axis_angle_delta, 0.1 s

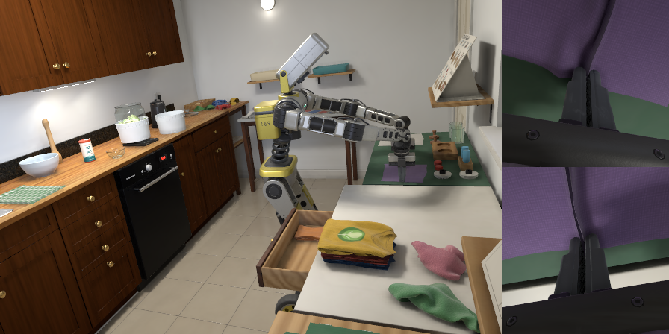R 536 -78 813, 0 0 -100, 99 -10 0, 3. L 567 155 813, 2 0 -100, -99 10 -2, 2. Base. Camera 365 -1817 1501, -28 91 -31, 96 25 -14

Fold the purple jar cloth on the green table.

right position: 0.3 -0.1 -0.4; rotation: -0.66 -0.71 -0.25 0.4; gripper: 0.6
left position: 0.2 0.0 -0.3; rotation: -0.33 -0.90 0.29 0.3; gripper: 0.0
base: 0.0 0.0 0.0
